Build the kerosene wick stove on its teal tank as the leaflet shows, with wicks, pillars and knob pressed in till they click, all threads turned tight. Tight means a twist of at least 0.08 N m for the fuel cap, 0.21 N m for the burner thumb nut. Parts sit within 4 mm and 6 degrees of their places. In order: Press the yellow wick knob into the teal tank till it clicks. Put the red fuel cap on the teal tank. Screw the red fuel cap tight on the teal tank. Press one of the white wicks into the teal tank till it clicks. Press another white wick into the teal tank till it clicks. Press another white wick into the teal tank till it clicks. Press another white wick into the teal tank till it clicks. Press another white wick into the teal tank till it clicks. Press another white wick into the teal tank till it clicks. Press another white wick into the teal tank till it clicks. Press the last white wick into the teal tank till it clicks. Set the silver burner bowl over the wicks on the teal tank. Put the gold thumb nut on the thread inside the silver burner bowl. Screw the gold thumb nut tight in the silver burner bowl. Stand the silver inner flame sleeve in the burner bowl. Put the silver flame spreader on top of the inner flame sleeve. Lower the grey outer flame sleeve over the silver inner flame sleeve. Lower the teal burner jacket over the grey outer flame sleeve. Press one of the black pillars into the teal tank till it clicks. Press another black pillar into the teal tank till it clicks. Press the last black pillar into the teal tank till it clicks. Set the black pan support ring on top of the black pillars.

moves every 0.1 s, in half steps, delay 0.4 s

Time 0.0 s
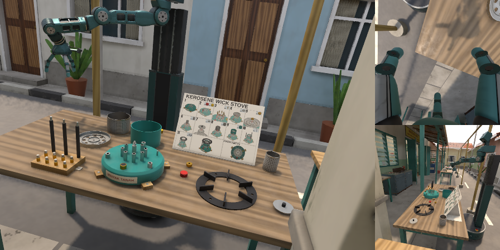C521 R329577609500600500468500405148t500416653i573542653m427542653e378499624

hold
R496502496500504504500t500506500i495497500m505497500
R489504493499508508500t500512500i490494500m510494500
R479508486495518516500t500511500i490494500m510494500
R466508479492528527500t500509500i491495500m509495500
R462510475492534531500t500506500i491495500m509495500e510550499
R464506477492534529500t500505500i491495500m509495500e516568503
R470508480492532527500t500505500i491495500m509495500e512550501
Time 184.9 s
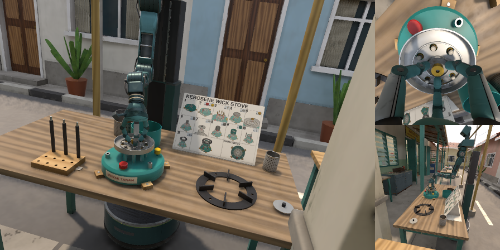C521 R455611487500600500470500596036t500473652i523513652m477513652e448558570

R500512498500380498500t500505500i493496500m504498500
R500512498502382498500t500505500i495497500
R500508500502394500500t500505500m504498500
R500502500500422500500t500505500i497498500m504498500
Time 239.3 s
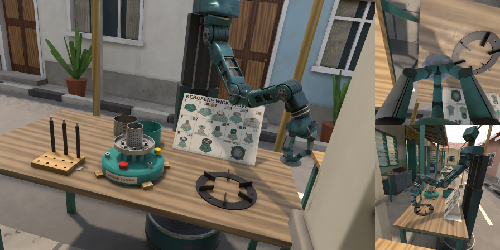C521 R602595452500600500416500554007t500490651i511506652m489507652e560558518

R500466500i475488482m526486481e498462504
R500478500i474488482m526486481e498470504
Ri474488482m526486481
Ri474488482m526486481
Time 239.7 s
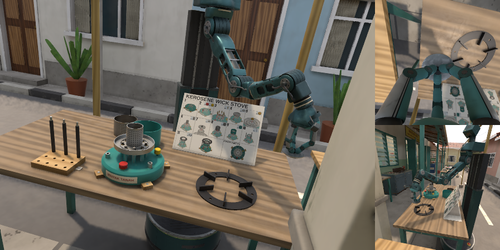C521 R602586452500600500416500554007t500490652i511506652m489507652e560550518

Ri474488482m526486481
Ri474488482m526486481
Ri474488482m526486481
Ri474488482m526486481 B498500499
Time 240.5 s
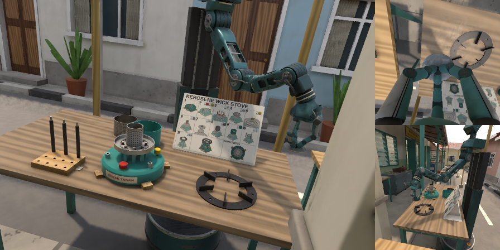C521 R602582452500600500416500554007t500490652i511506652m489507652e560544518

R493492510i474488482m526486481 B443502453
Ri474488482m526486481 B437503449
Ri474488482m526486481 B433503445
Ri474488482m526486481 B434503445
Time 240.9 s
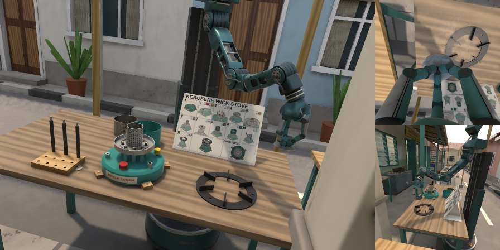C521 R592582457500600501420499559007t500490652i511506652m489507652e555544524

Ri474488482m526486481 B438503449
Ri474488482m526486481 B446502454
Ri474488482m526486481 B456502463
Ri474488482m526486481 B468501474
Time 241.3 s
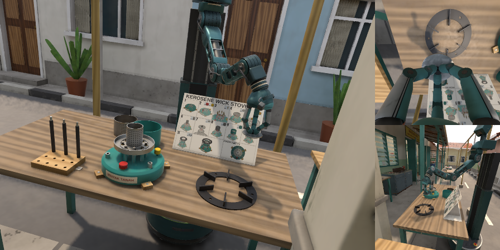C521 R566582475500600500429500571007t500490652i511506652m489507652e541544546

R503504494i474488482m526486481 B483501485
R505504492i474488482m526486481 B495500491
Ri474488482m526486481 B501500480
R499504492i474488482m526486481 B501500461
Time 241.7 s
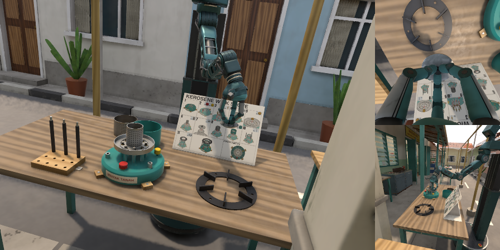C521 R548581493500600499439501579007t500490652i511506652m489507652e531544567

R494500500i474488482m526486481 B500500446
Ri474488482m526486481 B500500444
R496494506i474489482m526486481 B500500454
Ri474489482m526486481 B500500473
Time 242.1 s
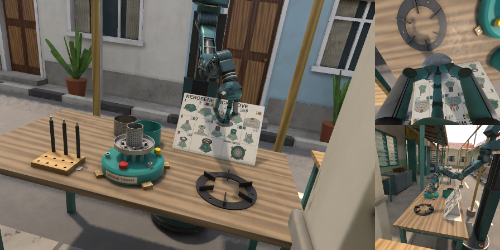C521 R542582494500600500442500581007t500490652i511506652m489507652e528544572

Ri474489482m526486481 B504500487
R508502497i474489482m526486481 B516500484
Ri474489482m526486481 B531499467
R493504495i474489482m526486481 B546498447
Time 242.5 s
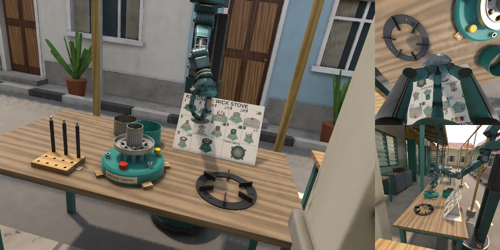C521 R517581494500600499454501589007t500490652i511506652m489507652e515544572

Ri474489482m526486481 B556497435
Rt499517490i474489482m526486481 B562496431
Ri474489482m527486481 B562496430
Ri474489482m527486481 B557497436
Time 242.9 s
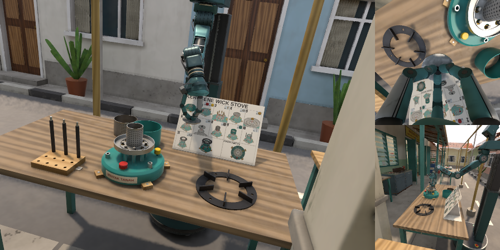C521 R506581488499600499460501592007t500490652i511506652m489507652e509544567

Ri474489482m526486481 B547497447
Ri474489482m526486481 B534498460
Ri474489482m526486481 B518499478
R506494504i474489482m526486481
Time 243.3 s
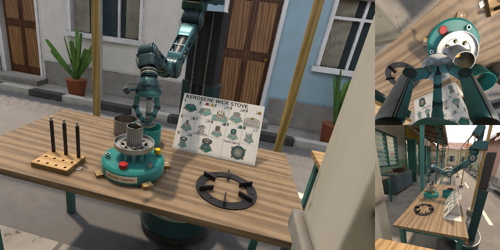C521 R462582471500600500478500598007t500490652i511506652m489507652e483544550

R511494504i474489482m527486481
Ri474489482m527486481
Ri474489482m527486481
Ri474489482m527486481
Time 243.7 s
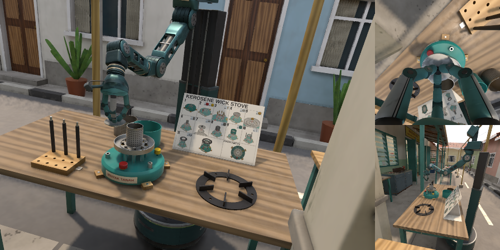C521 R439582467501600500488500599007t500490652i511506652m489507652e465544542

Ri474489482m527486481
Ri473489482m527486481
Ri473489482m527486481
Ri473489482m527486481
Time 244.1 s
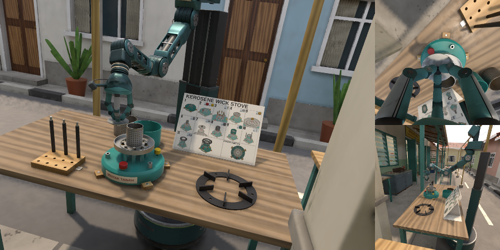C521 R442581467500600500488500599007t500490652i511506652m489507652e465544542

Rt499517490i473489482m527486480
R501500502t499517490i473489482m527486480
R504500509t499517490i473489482m527486481
R514498520t499517490i473489482m527486481
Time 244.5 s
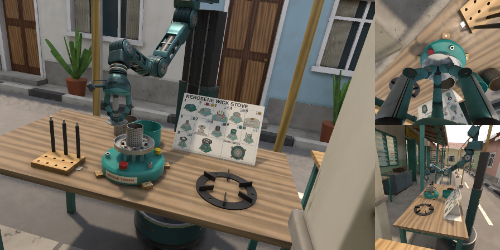C521 R441582467500600500488500599007t500490652i511506652m489507652e465544542

R527494540500498500500t499517490i473489482m527486480
R539492557500496500500t499517490i473489482m527486480
R547490571500494500500t499517490i473489482m527486480
R548496573t499517490i473489481m527486480
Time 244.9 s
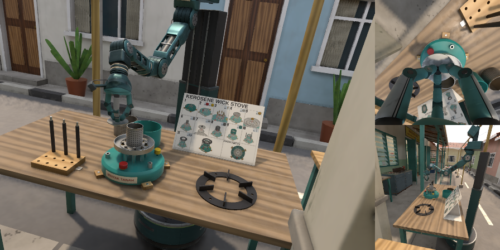C521 R442582468500600500488500599007t500490652i511506652m489507652e465545543

R537516558502496499500t499517490i473489481m527486480
R524534538t499517490i473489482m527486480
R512538517t499517490i473490482m527486480
R504530505502500499500t499517490i473490482m527486480
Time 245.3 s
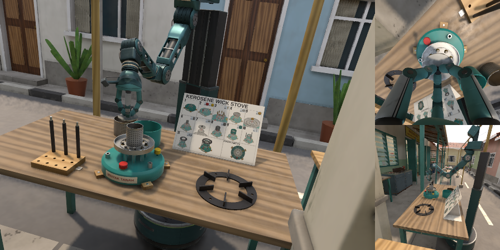C521 R450580480499600499485501599007t500490652i511506652m489507652e470553550

R500516500t499517490i473490482m527486480
Rt499517490i473490482m527486480
Rt499517490i473490482m527486480
Rt499517490i473490482m527486480
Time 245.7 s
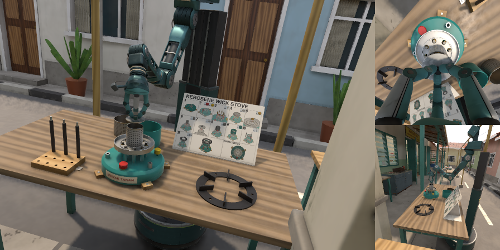C521 R455586487500600500483500599007t500490652i511506652m489507652e474560557

Rt499517490i473490482m527486480
Rt499517490i473490482m527486480
Rt499517490i473490482m527486480
Rt499517490i473490482m527486480
Rt499517490i473490482m527486480
Rt499517490i473490482m527486480
R500500500t499517490i473490481m527486479
R499502498t499517490i473490481m527486479
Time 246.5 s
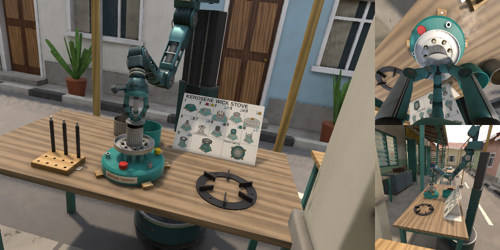C521 R455587487500600500483500599007t500490652i511506652m489507652e474560558

R500506496499500503500t499517490i473490482m527486480
R501508497t499517490i473490481m526487480
R500510500t499517490i473490481m526487480
R499510503t499517490i473490481m527487480
R500510500i473490482m527487481
R500510500t499517490i473490482m526487481
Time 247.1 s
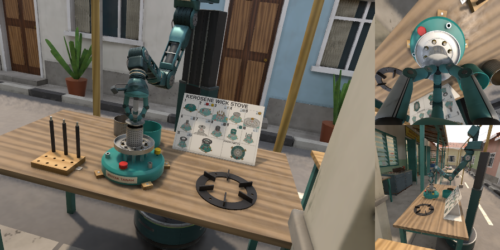C521 R455588486499600500483500599007t500490652i511506652m489506651e474560558

R500510500i473490482m526487481
R501510502t499517490i473490481m527487480
R500508500t499517490i473490481m527486480
R500504500i473490482m526487481
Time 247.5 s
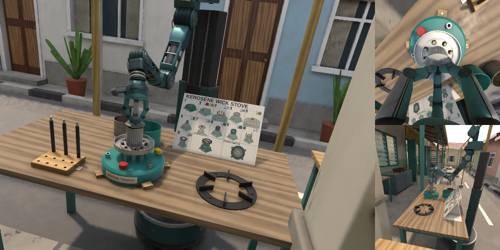C521 R455590486499600500483500599007t500490652i511506652m489506651e475561559

Ri473490482m526487481
Ri473490482m526487481
Ri473490482m527487481
Rt499512493i480492488m520490487
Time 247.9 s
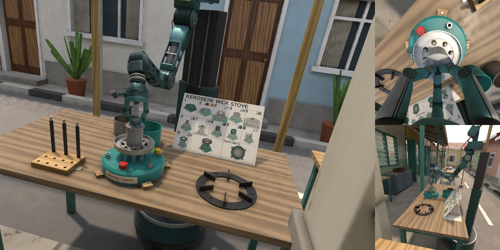C521 R455592486499600500483500599007t500490652i511506652m489506651e475562559

R500500500t500504498i494498497m506497497
R500498500t500499500i501500500m499500500
Rt500499500
Rt500498500i501501500m499501500
Rt500498500i501501500m499501500
Rt500496499i503502499m497502499
hold
Rt500497500i502501500m498501500
Rt500497501
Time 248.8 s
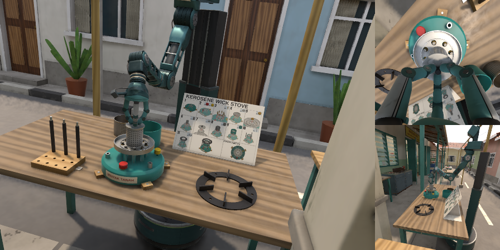C521 R455591486499600500483500599013t500487652i513508652m486508652e475561559

Ri501501501
Rm500500501
R500494500
R500486500t500496500i504502500m497502500
R500474500t500490500i508505500m492505500
R499466503t500486500i513507500m487507500
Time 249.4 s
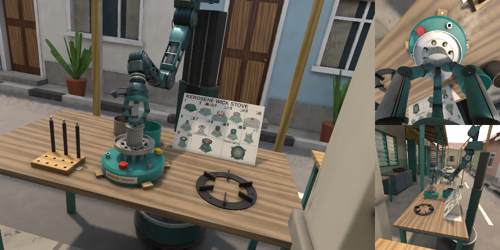C521 R455591486499600500483500599020t500482652i516509652m484509652e475561559

R493462510500502500500t500483500i515509500m485509500
R486468517500504500500t500483500i516509500m484509500
R478484530500508500500t500483500i516509500m484509500
R470500540500510500500t500483500i516509500m484509500
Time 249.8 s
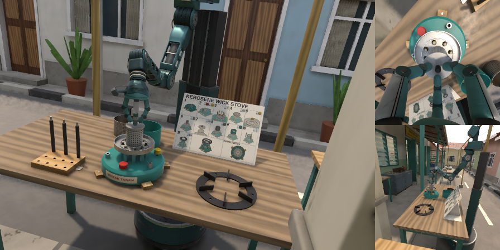C521 R455589486499600500483500599029t500477652i520511652m481511652e475561559

R464514551502512499500t500482500i516509500m484509500
R458520558502514499500t500482500i516509500m484509500
R457524561500516500500t500483500i516509500m484509500
R456524562500516500500t500484500i515509500m485509500
